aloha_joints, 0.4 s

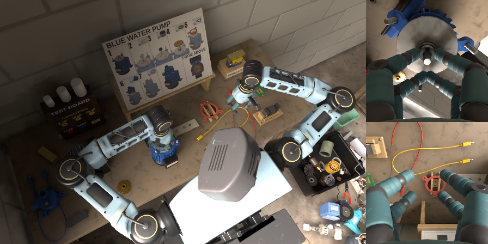R joints 109 84 -97 133 100 -97 -40, 341 -292 1023, 0 0 -100, 0 100 0, 35, tips 19 -25 131, 19 26 131, -19 25 131, -19 -25 131. L joints 88 32 -86 120 89 -93 133, 358 52 975, 1 0 -100, -70 -71 0, 14, tips 18 15 128, 19 -15 129, -19 -4 125, -19 5 125. Torso joints 696. Base. Camera -33 219 2009, 38 -25 -89, -48 -87 4
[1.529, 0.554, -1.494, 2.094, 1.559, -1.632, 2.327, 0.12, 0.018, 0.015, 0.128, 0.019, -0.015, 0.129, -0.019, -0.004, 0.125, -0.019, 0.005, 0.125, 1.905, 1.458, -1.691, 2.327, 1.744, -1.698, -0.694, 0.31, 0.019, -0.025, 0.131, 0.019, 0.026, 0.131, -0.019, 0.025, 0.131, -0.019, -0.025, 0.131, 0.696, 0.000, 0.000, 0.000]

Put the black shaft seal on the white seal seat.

[1.523, 0.549, -1.502, 2.085, 1.556, -1.630, 2.324, 0.22, 0.018, 0.021, 0.129, 0.019, -0.021, 0.129, -0.019, -0.010, 0.126, -0.019, 0.010, 0.126, 1.905, 1.457, -1.690, 2.325, 1.746, -1.699, -0.694, 0.31, 0.019, -0.026, 0.131, 0.019, 0.025, 0.131, -0.019, 0.024, 0.131, -0.019, -0.025, 0.131, 0.695, 0.000, 0.000, 0.000]
